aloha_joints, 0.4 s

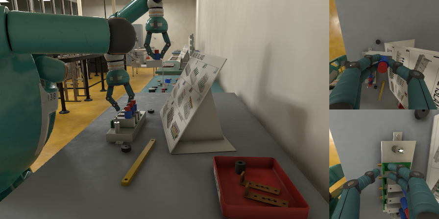R joints 100 13 -78 90 83 -87 113, 365 125 63, 8 -3 -100, 96 -26 9, 17, tips 0 -18 146, 12 16 147, -12 16 147. L joints 92 52 -46 81 88 -115 -149, 526 200 254, 1 0 -100, 95 -30 1, 13, tips 0 16 145, 12 -14 147, -12 -15 146. Torso joints 474. Base. Camera 321 -855 317, 21 94 -27, 98 -22 -2
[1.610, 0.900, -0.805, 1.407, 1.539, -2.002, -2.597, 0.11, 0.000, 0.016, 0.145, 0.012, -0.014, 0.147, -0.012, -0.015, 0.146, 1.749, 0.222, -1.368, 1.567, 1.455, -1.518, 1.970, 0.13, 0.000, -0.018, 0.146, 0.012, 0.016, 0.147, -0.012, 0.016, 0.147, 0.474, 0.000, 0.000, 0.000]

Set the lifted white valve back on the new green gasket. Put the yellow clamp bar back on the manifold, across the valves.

[1.608, 0.901, -0.804, 1.413, 1.540, -2.002, -2.593, 0.00, 0.000, 0.004, 0.141, 0.012, -0.005, 0.144, -0.012, -0.004, 0.141, 1.777, 0.291, -1.327, 1.638, 1.516, -1.543, 1.462, 0.14, 0.000, -0.018, 0.146, 0.012, 0.017, 0.147, -0.012, 0.017, 0.147, 0.474, 0.000, 0.000, 0.000]
